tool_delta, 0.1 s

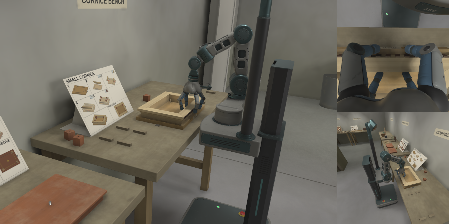R 162 576 1663, -1 100 0, -92 -1 -38, 91, tips 0 -56 157, 54 0 157, 0 54 157, -54 0 157. Base. Camera 642, 2 34 94, 100 -5 0

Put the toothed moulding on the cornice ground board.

R500500500500500500517t500492500i510500500m500508500r492500500 B500500500
